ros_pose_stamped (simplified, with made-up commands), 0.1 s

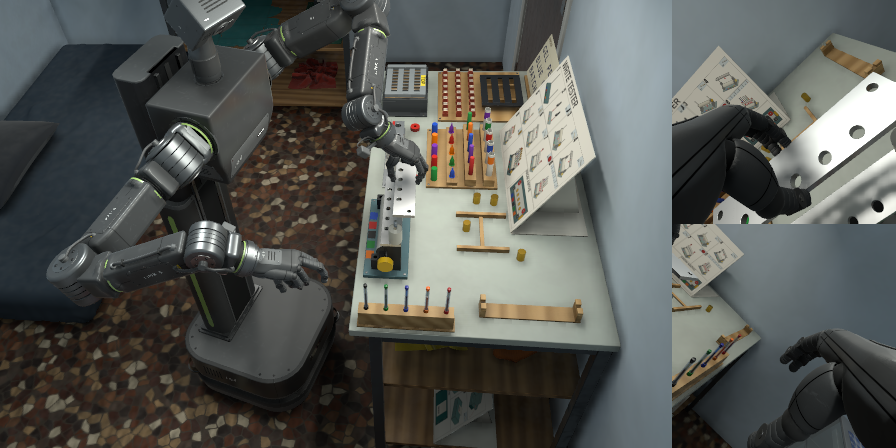R 442 -373 291, 31 14 -94, 85 40 34, 71, tips 13 -3 105, 20 81 105, 5 81 106, -8 34 56, -18 33 50. L 512 38 216, 0 0 -100, -96 -27 0, 43, tips 13 -12 104, 20 -68 105, 5 -68 105, -8 -36 47, -18 -35 43. Base. Camera 831 -978 1190, -31 62 -72, 92 38 -7
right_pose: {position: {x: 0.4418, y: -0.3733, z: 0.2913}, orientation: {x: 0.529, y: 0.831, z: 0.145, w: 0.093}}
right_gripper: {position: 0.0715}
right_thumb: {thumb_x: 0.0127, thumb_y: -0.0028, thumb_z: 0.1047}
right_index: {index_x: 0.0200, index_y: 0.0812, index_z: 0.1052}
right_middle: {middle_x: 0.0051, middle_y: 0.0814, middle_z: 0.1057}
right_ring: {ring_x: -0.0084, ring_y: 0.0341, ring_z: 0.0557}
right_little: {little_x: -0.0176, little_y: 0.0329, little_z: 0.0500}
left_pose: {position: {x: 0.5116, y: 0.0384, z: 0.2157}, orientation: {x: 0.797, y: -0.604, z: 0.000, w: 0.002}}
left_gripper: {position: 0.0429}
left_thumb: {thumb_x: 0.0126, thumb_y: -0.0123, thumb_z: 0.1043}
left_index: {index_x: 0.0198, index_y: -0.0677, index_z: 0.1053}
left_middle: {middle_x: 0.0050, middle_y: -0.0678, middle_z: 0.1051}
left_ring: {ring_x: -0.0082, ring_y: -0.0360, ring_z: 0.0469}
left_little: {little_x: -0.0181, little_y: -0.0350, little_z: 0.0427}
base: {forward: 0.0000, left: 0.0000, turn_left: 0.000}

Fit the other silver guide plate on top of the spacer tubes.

right_pose: {position: {x: 0.4417, y: -0.3731, z: 0.2914}, orientation: {x: 0.529, y: 0.831, z: 0.145, w: 0.093}}
right_gripper: {position: 0.0719}
right_thumb: {thumb_x: 0.0126, thumb_y: -0.0027, thumb_z: 0.1047}
right_index: {index_x: 0.0203, index_y: 0.0820, index_z: 0.1057}
right_middle: {middle_x: 0.0052, middle_y: 0.0816, middle_z: 0.1057}
right_little: {little_x: -0.0174, little_y: 0.0329, little_z: 0.0501}
left_pose: {position: {x: 0.4951, y: 0.0345, z: 0.2120}, orientation: {x: 0.800, y: -0.600, z: -0.004, w: -0.001}}
left_gripper: {position: 0.0284}
left_thumb: {thumb_x: 0.0158, thumb_y: -0.0453, thumb_z: 0.0935}
left_index: {index_x: 0.0190, index_y: -0.0513, index_z: 0.1027}
left_middle: {middle_x: 0.0046, middle_y: -0.0497, middle_z: 0.1001}
left_ring: {ring_x: -0.0083, ring_y: -0.0362, ring_z: 0.0468}
left_little: {little_x: -0.0175, little_y: -0.0342, little_z: 0.0432}
